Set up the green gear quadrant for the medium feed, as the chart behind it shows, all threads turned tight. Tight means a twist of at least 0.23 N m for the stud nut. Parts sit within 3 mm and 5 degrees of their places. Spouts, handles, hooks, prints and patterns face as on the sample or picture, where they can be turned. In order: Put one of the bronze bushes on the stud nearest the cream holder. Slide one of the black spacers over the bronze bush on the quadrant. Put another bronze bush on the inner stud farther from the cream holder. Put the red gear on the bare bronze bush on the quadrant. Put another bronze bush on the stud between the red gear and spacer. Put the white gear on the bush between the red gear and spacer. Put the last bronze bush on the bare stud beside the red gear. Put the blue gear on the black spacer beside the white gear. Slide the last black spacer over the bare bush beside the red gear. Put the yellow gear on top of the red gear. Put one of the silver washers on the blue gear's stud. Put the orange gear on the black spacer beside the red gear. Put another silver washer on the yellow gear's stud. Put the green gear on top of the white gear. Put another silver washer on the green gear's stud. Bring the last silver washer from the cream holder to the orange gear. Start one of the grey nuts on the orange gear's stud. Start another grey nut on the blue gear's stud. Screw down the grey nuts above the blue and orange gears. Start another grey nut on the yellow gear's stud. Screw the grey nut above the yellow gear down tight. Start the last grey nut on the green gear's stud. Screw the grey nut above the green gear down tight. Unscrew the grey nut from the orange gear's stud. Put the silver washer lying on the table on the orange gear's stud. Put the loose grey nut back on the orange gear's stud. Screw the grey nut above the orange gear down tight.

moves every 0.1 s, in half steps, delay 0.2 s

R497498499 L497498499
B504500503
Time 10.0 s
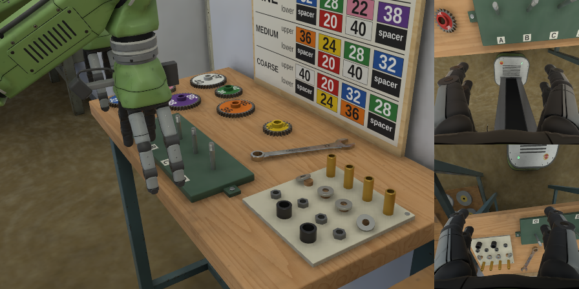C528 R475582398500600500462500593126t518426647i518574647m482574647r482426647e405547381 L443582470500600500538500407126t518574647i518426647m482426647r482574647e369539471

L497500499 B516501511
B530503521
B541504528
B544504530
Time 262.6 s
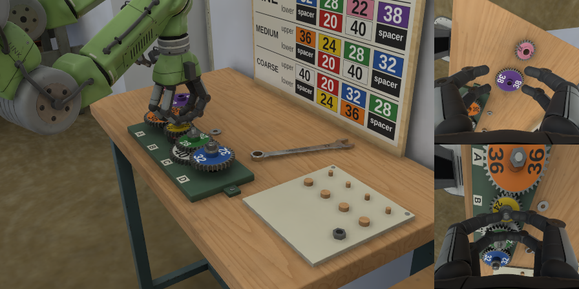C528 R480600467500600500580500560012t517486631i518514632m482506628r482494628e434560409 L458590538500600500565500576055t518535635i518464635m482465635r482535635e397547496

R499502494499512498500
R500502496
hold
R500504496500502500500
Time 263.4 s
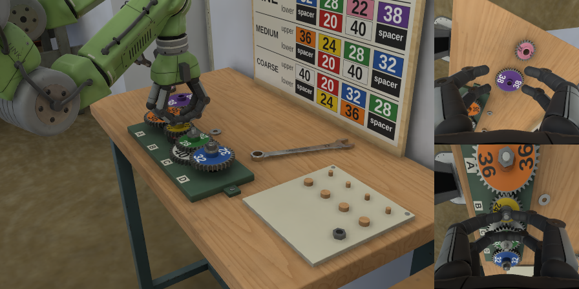C528 R479600467500600501587500550012t518486632i518514632m482506628r482494628e434561408 L458590538500600500565500576055t518535635i518464635m482465635r482535635e397547496

hold
hold
R499498498500500500500
hold
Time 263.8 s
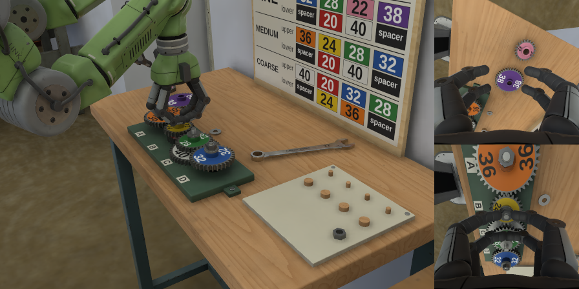C528 R479600467500600501587500550012t520486632i518514632m482506628r482494628e434561408 L458590538500600500565500576055t518535635i518464635m482465635r482535635e397547496

hold
hold
Rt499519487i500472479m500482487
R500500496500504500500t499509494i500485491m500491494r500509494
R500502496t500499500i500499500m500501500r500499500
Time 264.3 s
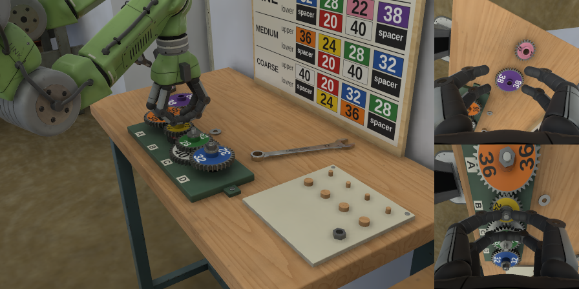C528 R479600467500600501586500551012t520486632i518514632m482506628r482494628e434560408 L458590538500600500565500576055t518535635i518464635m482465635r482535635e397547496

R501502495499504498500i500501500m500502500r500498500
R501498495499500498500t500498500i500502500m500503500r500497500
R505484490500492500500t500497500i500503500m500503500r500497500
R510472482500480500500t500496500i500504500m500504500r500496500
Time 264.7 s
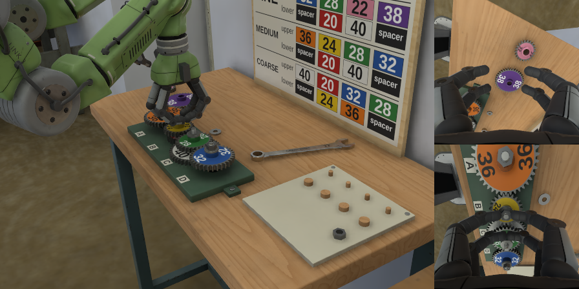C528 R480600466500600500587500549014t519485631i518515633m482508628r482492628e433561408 L458590538500600500565500576055t518535635i518464635m482465635r482535635e397547496

R523472468500458500500t500493499i500507499m500511501r500489501
R536484451500434500500t499496500i500505499m500511502r500490502
R545492436500412500500t499499499i500502498
R552498427499400498500i500500499
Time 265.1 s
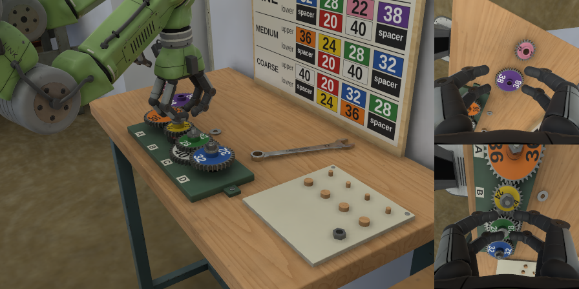C528 R484595460500600501570499571026t519478631i518521632m482516629r482484629e434559407 L458590538500600500565500576055t518535635i518464635m482465635r482535635e397547496

R557500424499396498500r500498501
R557500424497394499500
R557498424499394498500
R555498425499394498500
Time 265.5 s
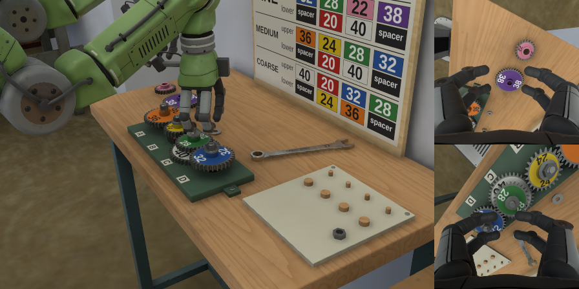C528 R495595445500600501506499600025t518480630i518521631m482520630r482480630e435556403 L458590538500600500565500576055t518535635i518464635m482465635r482535635e397547496

R554500423499394498500
R554498423499394498500
R555498425499394498500
R557498424499394498500
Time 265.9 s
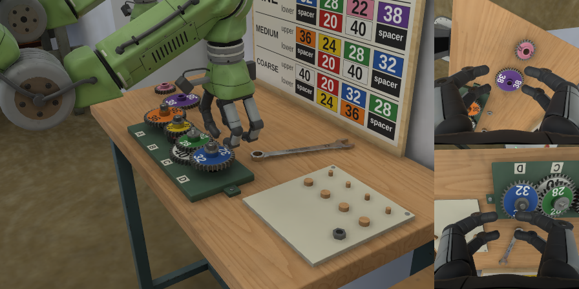C528 R507595429500600501437499577025t518480630i518521631m482520630r482480631e438553401 L458590538500600500565500576055t518535635i518464635m482465635r482535635e397547496

R557502424499394498500
R555506425499394498500
R555512425499394498500
R555516425499394498500
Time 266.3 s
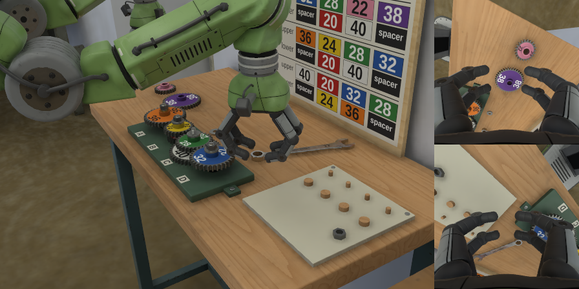C528 R519596414499600501401499514025t518480630i518521631m482520630r482480631e445549399 L458590538500600500565500576055t518535635i518464635m482465635r482535635e397547496

R555518425499394498500
R556518427501396497500
R550518432501402497500
R543520439501414497500
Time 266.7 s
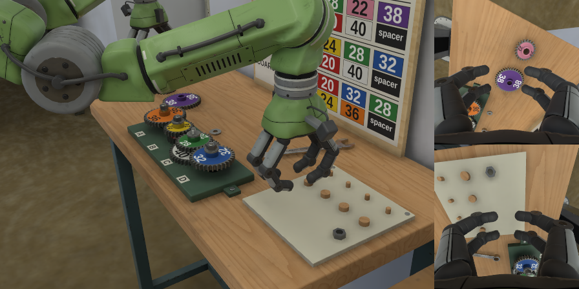C528 R530600398499600501418499443025t518480630i518521631m482520630r482480631e454545395 L458590538500600500565500576055t518535635i518464635m482465635r482535635e397547496

R532520455498438497500
R520518474498462497500
R507518489499480498500
R501516497
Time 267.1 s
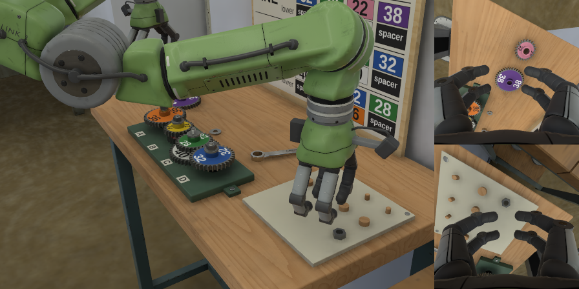C528 R538604389500600500452500412025t518480630i518521631m482520630r482480631e460543393 L458590538500600500565500576055t518535635i518464635m482465635r482535635e397547496

R497514499
R497508502
hold
hold
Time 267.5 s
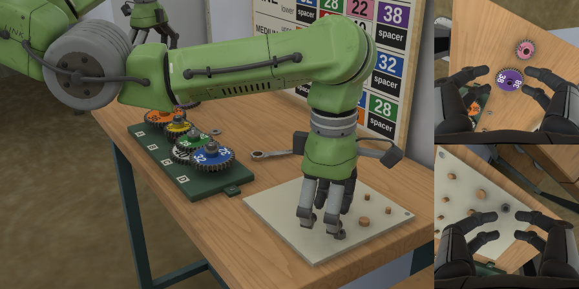C528 R538607388500600500455500411025t518480630i518521631m482520630r482480631e461544392 L458590538500600500565500576055t518535635i518464635m482465635r482535635e397547496

R497498499
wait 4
R496498500
hold
hold
hold
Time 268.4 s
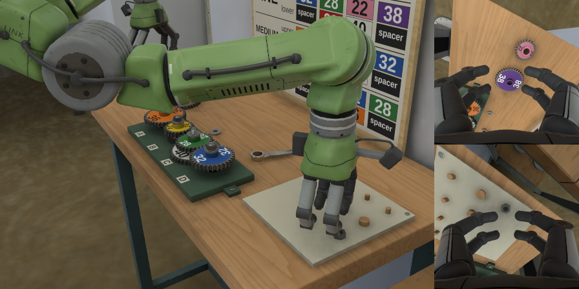C528 R538607388500600500455500411025t518480630i518521631m482520630r482480631e460544392 L458590538500600500565500576055t518535635i518464635m482465635r482535635e397547496

R498504501
R499512503
R499520503
R498524501
R499520498
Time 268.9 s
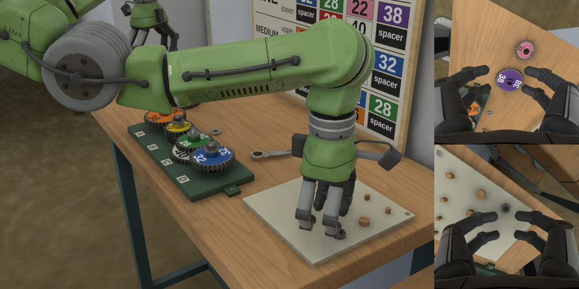C528 R538609389500600500455500411025t518480630i518521631m482520630r482480631e461544393 L458590538500600500565500576055t518535635i518464635m482465635r482535635e397547496

R499518498
R498512501
R496510500
R497504499
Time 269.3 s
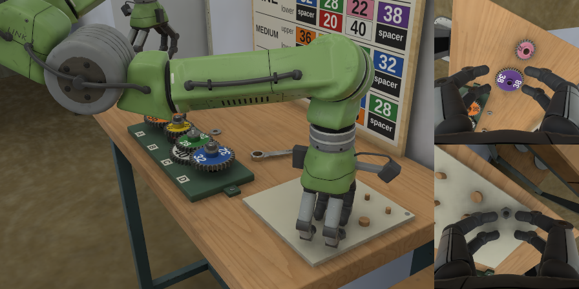C528 R538613389500600500455500411025t518480630i518521631m482520630r482480631e461545392 L458590538500600500565500576055t518535635i518464635m482465635r482535635e397547496

hold
hold
Rt500505500i500495500m500496500r500505500
hold
Ri500495500m500496500r500505500
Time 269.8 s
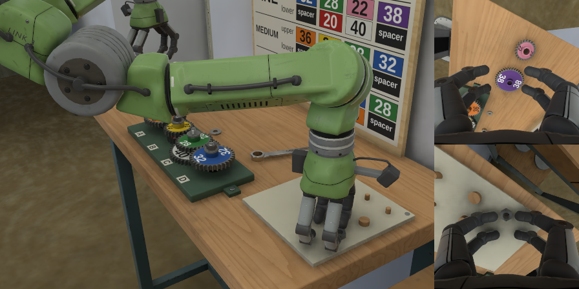C528 R538614389500600500455500411025t518480630i518520631m482520630r482480631e461545392 L458590538500600500565500576055t518535635i518464635m482465635r482535635e397547496

Rt500503500i500495500m500496500r500505500
Ri500495500m500496500r500505500
Rt500498500i500501500m500496500r500505500
Ri500501500m500496501r500505500
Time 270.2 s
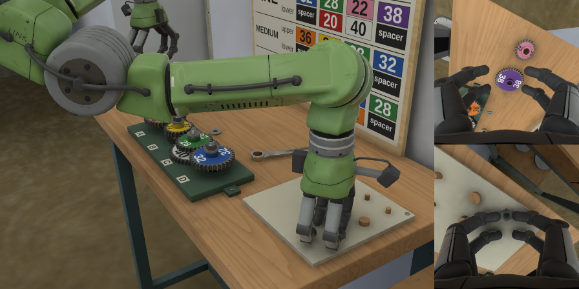C528 R538614389500600500455500411015t518485631i518515631m482515630r482486631e461545392 L458590538500600500565500576055t518535635i518464635m482465635r482535635e397547496

Rm500496501r500505500
Rm500495500r500505500
Rm500495500r500505500
Rm500495500
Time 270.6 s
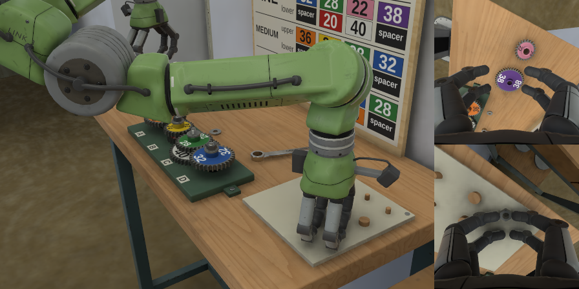C528 R538614389500600500455500411017t518483631i518515631m482511631r482491631e461545392 L458590538500600500565500576055t518535635i518464635m482465635r482535635e397547496

Rt500502500i500499500m500499500r500501500
Rt500505499i500495498m500496498r500504498
Rt500506498i500493497m500495496r500505496
Rr500506496
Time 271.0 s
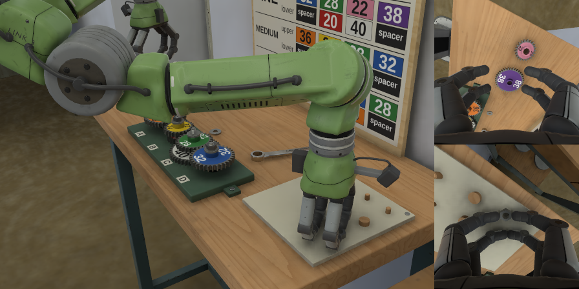C528 R538614389500600500455500411015t518484631i518515631m482508631r482494631e461545392 L458590538500600500565500576055t518535635i518464635m482465635r482535635e397547496

Rt500504498m500495497
Rr500505498
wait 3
R494492506500496500500
R485484514500490500500
R465464535500472500500
R446444558500454500500
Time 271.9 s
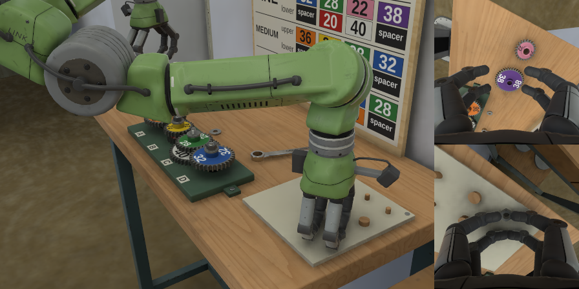C528 R537614389500600500457500410013t518485630i518514630m482507630r482495630e460546393 L458590538500600500565500576055t518535635i518464635m482465635r482535635e397547496

R424428583500436500500
R410426598500424500500
R402438605500418500500
R401458608501416502500
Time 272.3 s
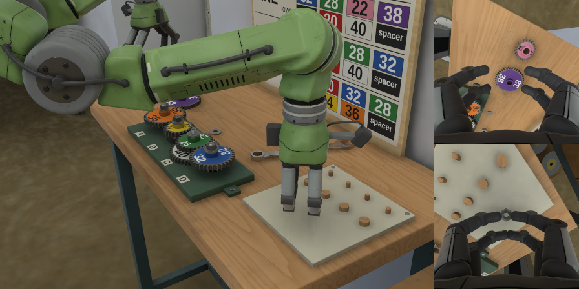C528 R526602402501600500490500400013t518485630i518514630m482507630r482495630e446545397 L458590538500600500565500576055t518535635i518464635m482465635r482535635e397547496

R403478607502414503500
R403492607499414503500
R403502607501416502500
R404506604501418502500
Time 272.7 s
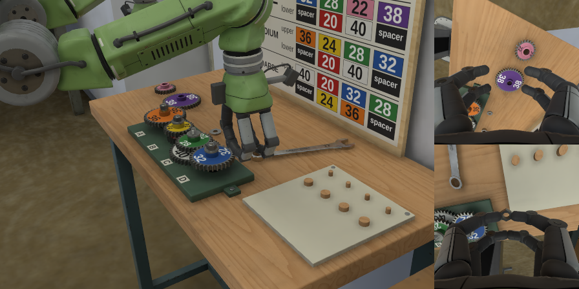C528 R506595424501600500548499412013t518485630i518514630m482507630r482495630e433543399 L458590538500600500565500576055t518535635i518464635m482465635r482535635e397547496

R416506590502428503500
R430506574501440502500
R454506548501460502500
R476504526503480501500
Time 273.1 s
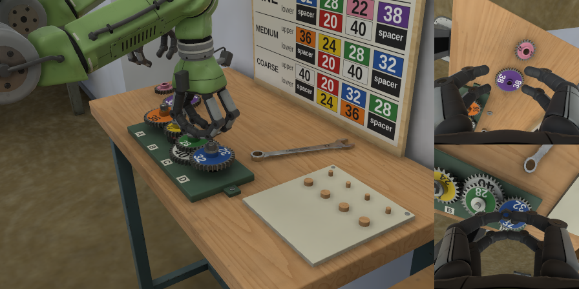C528 R489596444501600499586499449013t518485630i518514630m482507630r482495630e427542398 L458590538500600500565500576055t518535635i518464635m482465635r482535635e397547496

R492504510503492501500
hold
R499502498501500502500
R499502498
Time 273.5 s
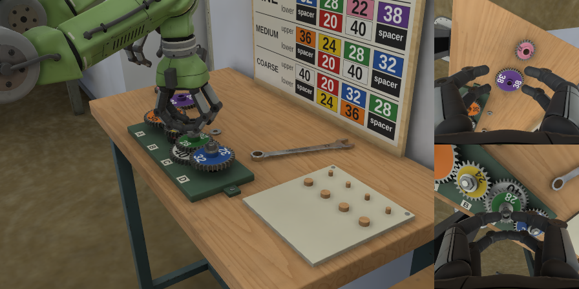C528 R484597450501600500592499462013t518485630i518514630m482507630r482495630e427543398 L458590538500600500565500576055t518535635i518464635m482465635r482535635e397547496

hold
R499502498
hold
hold
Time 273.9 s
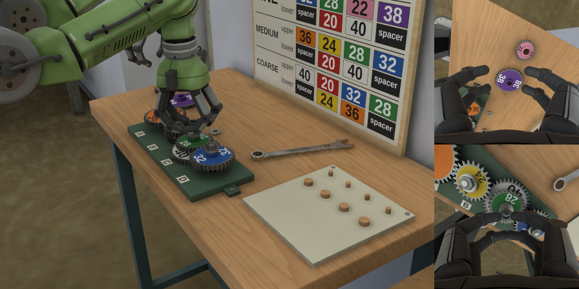C528 R484597450500600500592500462013t518485630i518514630m482507630r482495630e427543398 L458590538500600500565500576055t518535635i518464635m482465635r482535635e397547496

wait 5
R498500497
R500502496
R500504496
R499504498
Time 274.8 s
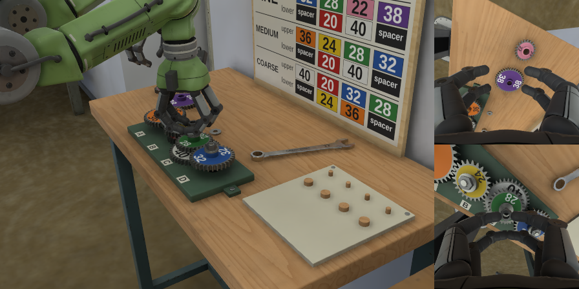C528 R485598449500600500592500462013t518485630i518514630m482507630r482495630e427543398 L458590538500600500565500576055t518535635i518464635m482465635r482535635e397547496

R497506499
R498506501
R499506498
R499506498
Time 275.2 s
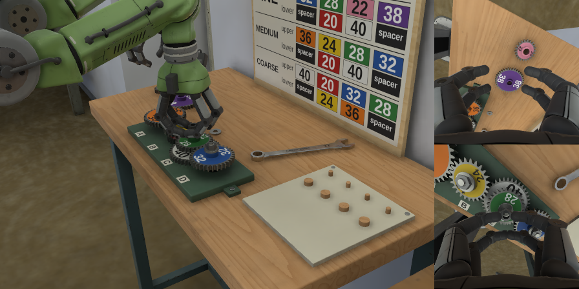C528 R485599449500600500592500462013t518485630i518514630m482507630r482495630e427543398 L458590538500600500565500576055t518535635i518464635m482465635r482535635e397547496

R497504499500504500500
R497502499500510500500
R496502500500528500500
R493500504500548500500
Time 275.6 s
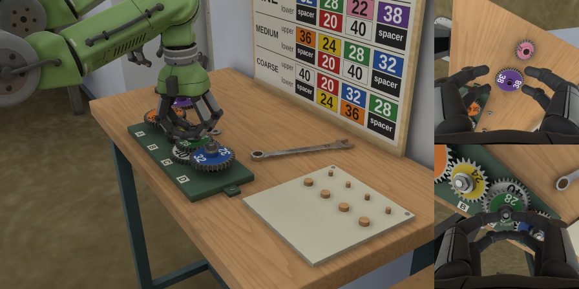C528 R484600449500600500591500459012t518485630i518514630m482507630r482495630e427544398 L458590538500600500565500576055t518535635i518464635m482465635r482535635e397547496

R491500508500580500500
R488500512500604500500
R490500515500618500500
R493500516500620500500
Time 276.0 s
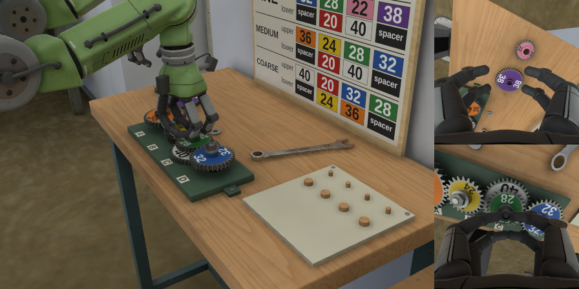C528 R483600451500600500559500419012t518485630i518514630m482507630r482495630e427546398 L458590538500600500565500576055t518535635i518464635m482465635r482535635e397547496

R497500518500620500500
R500500516500620500500
R505500516500622500500
R508500514500622500500
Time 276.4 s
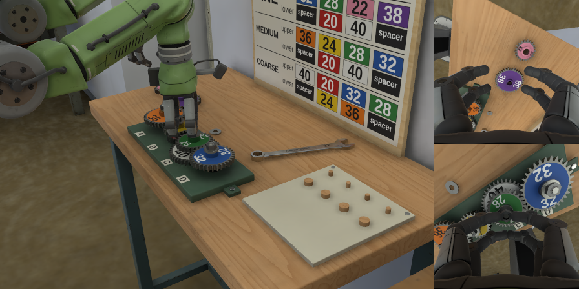C528 R482600454500600500479500402013t518485630i518514630m482507630r482495630e428549400 L458590538500600500565500576055t518535635i518464635m482465635r482535635e397547496

R512500512500620500500
R515500510500620500500
R516500507501622502500
R517500501503620501500
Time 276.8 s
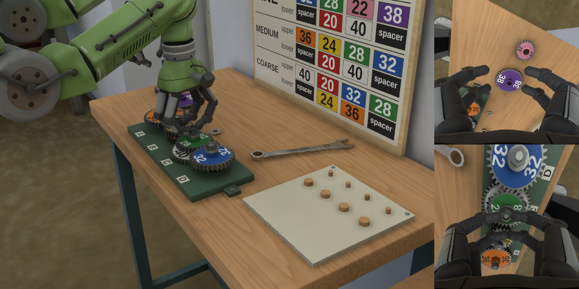C528 R484600457500600500412500452013t518485630i518514630m482507630r482495630e431552403 L458590538500600500565500576055t518535635i518464635m482465635r482535635e397547496

R517498497500620500500
R517500494500620500500
R515500491500620500500
R513498487500620500500
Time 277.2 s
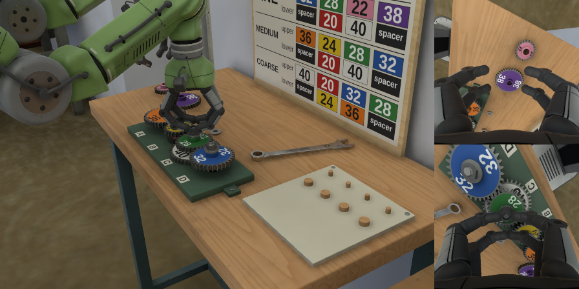C528 R488600458500600500406500535013t518485630i518514630m482507630r482495630e434554405 L458590538500600500565500576055t518535635i518464635m482465635r482535635e397547496

R511498484500620500500
R508500481500620500500
R505500481500620500500
R501498478500620500500
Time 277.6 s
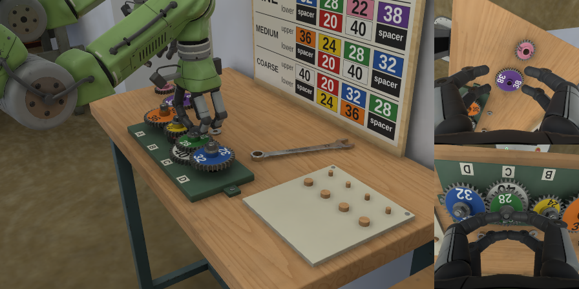C528 R491600455500600500464500593013t518486630i518514630m482507630r482495630e434557405 L458590538500600500565500576055t518535635i518464635m482465635r482535635e397547496

R497498479500620500500
R493500481500620500500
R490500483500620500500
R486498485500620500500
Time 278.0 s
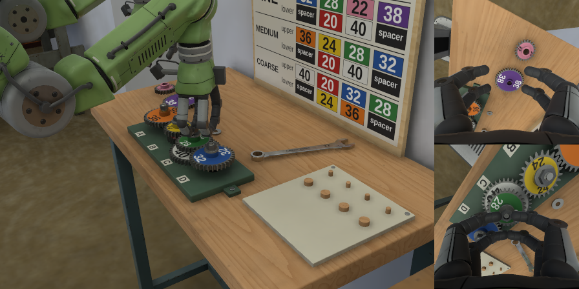C528 R490600451500600500547500588013t518486630i518515630m482507630r482495630e433559404 L458590538500600500565500576055t518535635i518464635m482465635r482535635e397547496

R484498489500620500500
R481498492500616500500
R485500495500594500500
R489500497500568500500
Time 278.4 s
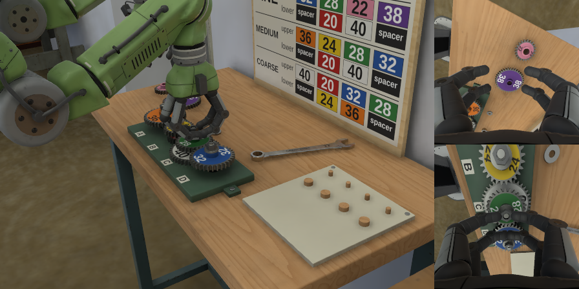C528 R487600449500600500597500524013t518486630i518514630m482507630r482495630e431561402 L458590538500600500565500576055t518535635i518464635m482465635r482535635e397547496

R493498500500538500500
hold
hold
R499500498
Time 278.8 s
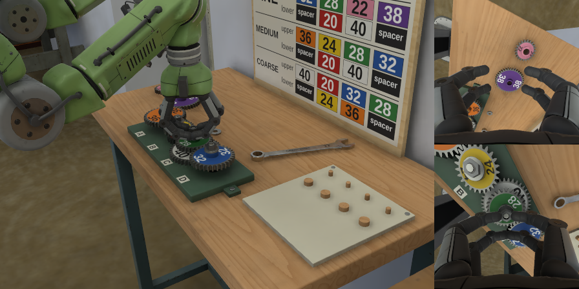C528 R486600449500600500600500492013t518485630i518514630m482507630r482495630e430562401 L458590538500600500565500576055t518535635i518464635m482465635r482535635e397547496

hold
R499498498
hold
Rt500503499i500496498m500496498r500504498
R499498498500498500500t500501499i500498499m500499499r500501499
R499498498500496500500t500499500i500501500m500501500r500499500
R499500498500494500500t500499500m500501500
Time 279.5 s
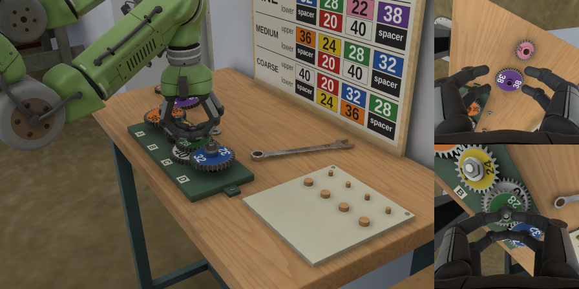C528 R486600449500600500600500493013t518485631i518514630m482507630r482495630e430562401 L458590538500600500565500576055t518535635i518464635m482465635r482535635e397547496

R499500498500494500500t500498500i500502500m500502500r500498500
R499498498500492500500t500497500i500503500m500502500r500497500
R502498499500488500500t500494500i500506500m500507500r500493500
R504498500500476500500t500497500m500509500r500489500
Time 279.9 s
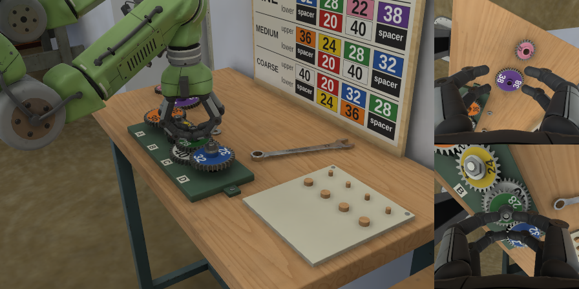C528 R486600449500600500600500497018t518483631i518517631m482509630r482493630e430562401 L458590538500600500565500576055t518535635i518464635m482465635r482535635e397547496

R504500500502456499500t500500499i500502500
R508500502502424499500t500502500i500499500
R514500503500394500500i500498500
R515498510500378500500i500498500
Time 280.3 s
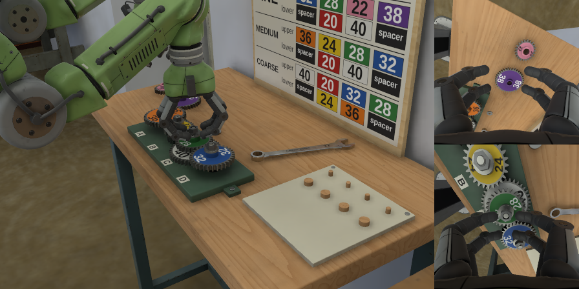C528 R487600449500600500596500528024t518481630i518520631m482517630r482483630e431561402 L458590538500600500565500576055t518535635i518464635m482465635r482535635e397547496

R512498512500374500500
R508498514500374500500
R505498516500374500500
R501498518502376499500
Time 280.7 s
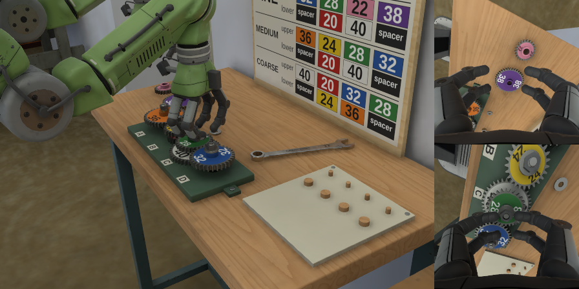C528 R490600452500600500540500592021t518481631i518519630m482518630r482482630e434559404 L458590538500600500565500576055t518535635i518464635m482465635r482535635e397547496

R497498518502376499500
R491500517500374500500
R488500514499374498500
R486498511500376500500
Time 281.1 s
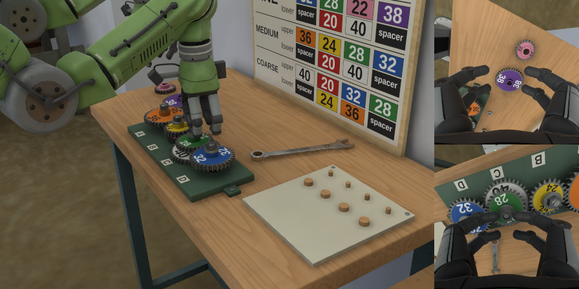C528 R490600455500600500454500589021t518481631i518519630m482518630r482482630e435557406 L458590538500600500565500576055t518535635i518464635m482465635r482535635e397547496

R483498510500374500500
R483498506500374500500
R479500501502376499500
R479498496501376502500
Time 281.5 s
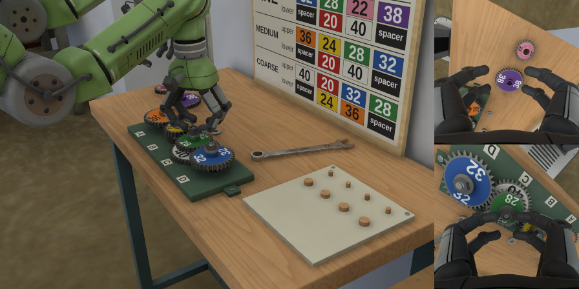C528 R487600458500600499402500520021t518481631i518519630m482518630r482482630e433555405 L458590538500600500565500576055t518535635i518464635m482465635r482535635e397547496

R481498492500374500500
R484498489500374500500
R485500486500374500500
R488500484500376500500
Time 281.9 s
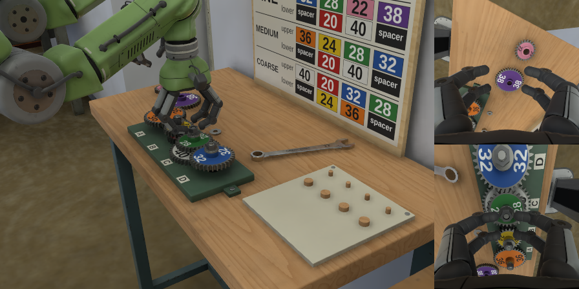C528 R484600457500600500422500437021t518481631i518519630m482518630r482482630e431552403 L458590538500600500565500576055t518535635i518464635m482465635r482535635e397547496

R491500482500376500500
R495498480500376500500
R499498479500378500500
R503500482500390500500
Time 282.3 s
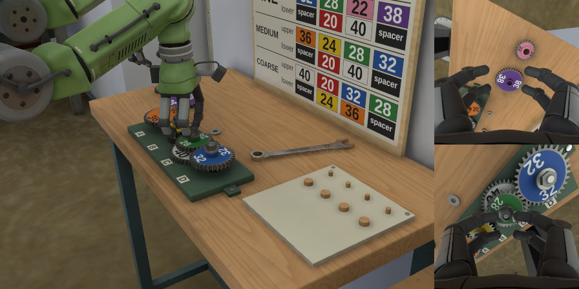C528 R482600453500600500499500400021t518481631i518519630m482518630r482482630e428549400 L458590538500600500565500576055t518535635i518464635m482465635r482535635e397547496

R505500485500410500500
R502498492500446500500
hold
hold
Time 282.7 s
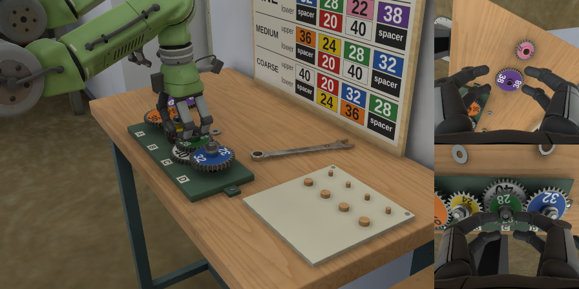C528 R483600451500600500558500419021t518481631i518519630m482518630r482482630e427547399 L458590538500600500565500576055t518535635i518464635m482465635r482535635e397547496

R499500498
Rt500503500i500497500m500498500r500503500
R499500498500504500500t500505500i500495500m500495500r500505500
R497500499500508500500t500505500
R497498502500516500500t500499500i500495500m500495500r500505500
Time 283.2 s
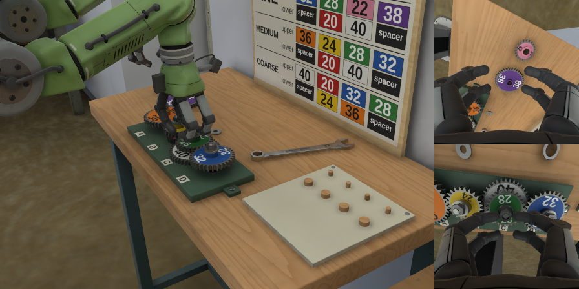C528 R483600451500600500558500419017t518483631i518517630m482517630r482484630e427547399 L458590538500600500565500576055t518535635i518464635m482465635r482535635e397547496

R497498502502526499500i500499500m500495500r500504500
R496500505502550499500t500505496i500490494m500492495r500508495
R493500509500574500500t500513492i500482488m500484489r500516489
R495498515500596500500t500517489i500476483m500480484r500521484
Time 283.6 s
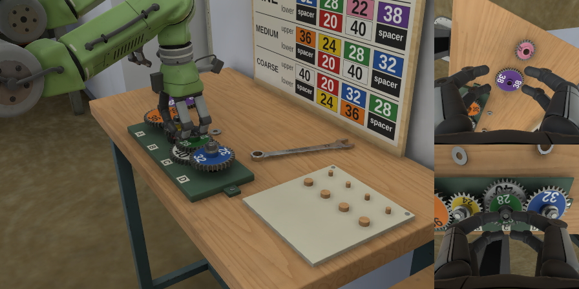C528 R482600451500600500541500409014t518483630i518514631m482510630r482490630e427548399 L458590538500600500565500576055t518535635i518464635m482465635r482535635e397547496

R499498517500610500500t500515491i500478485m500485490r500515490
R503498517500620500500t500516491i500477485r500515491
R506498517502622499500t500515492i500478487m500486493r500514492
R511498514502622499500t500514493i500479488m500488494r500513493
